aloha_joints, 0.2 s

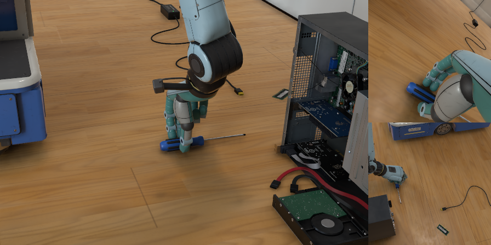R joints -65 112 -10 62 -130 -46 21, 386 545 25, 0 0 -100, -100 2 0, 33, tips 18 31 148, 28 81 149, 7 81 149, -11 48 78, -25 47 71. Camera 1283 237 573, -83 29 -47, 32 95 3
[-1.139, 1.954, -0.177, 1.080, -2.264, -0.797, 0.369, 0.29, 0.018, 0.031, 0.148, 0.028, 0.081, 0.149, 0.007, 0.081, 0.149, -0.011, 0.048, 0.078, -0.025, 0.047, 0.071]

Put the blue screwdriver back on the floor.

[-1.138, 1.976, -0.178, 1.050, -2.269, -0.801, 0.377, 0.24, 0.018, 0.030, 0.148, 0.029, 0.081, 0.149, 0.007, 0.080, 0.149, -0.012, 0.048, 0.078, -0.025, 0.047, 0.072]
